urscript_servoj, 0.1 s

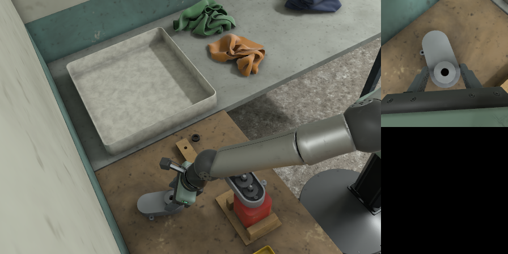R joints -22 65 -48 86 65 23 166, 722 -149 49, 43 -32 -84, -60 -80 0, 64. Torso joints 540. Camera 832 335 987, -23 -57 -79, -87 48 -9
servoj([-0.3902, 1.1403, -0.8456, 1.4989, 1.1297, 0.4028, 2.9033])
rq_move(108)
set_torso([0.540])

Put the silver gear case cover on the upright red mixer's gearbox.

servoj([-0.3863, 1.1451, -0.8376, 1.4976, 1.1356, 0.3951, 2.8985])
